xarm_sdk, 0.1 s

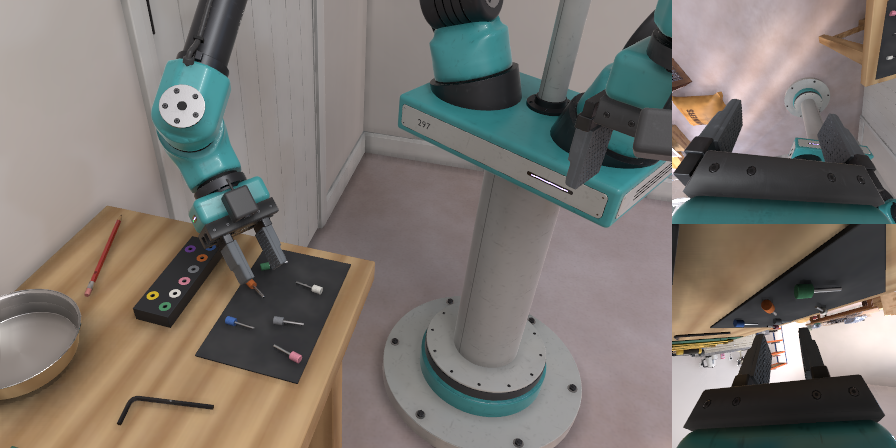R 692 23 52, 6 75 -65, -99 10 2, 36. L 573 386 293, 0 0 -100, 0 -100 0, 94. Camera 982 490 538, -53 -59 -61, -74 67 0
right.set_servo_cartesian([692.1, 23.3, 52.3, 178.5, 49.2, -96.8])
right.set_gripper_position(327)
left.set_servo_cartesian([572.6, 386.4, 293.4, 180.0, 0.0, 0.0])
left.set_gripper_position(850)

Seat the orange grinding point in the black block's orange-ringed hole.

right.set_servo_cartesian([696.3, 23.5, 37.9, 179.1, 49.3, -95.7])
right.set_gripper_position(218)
left.set_servo_cartesian([572.1, 386.7, 293.4, 180.0, 0.0, 0.0])
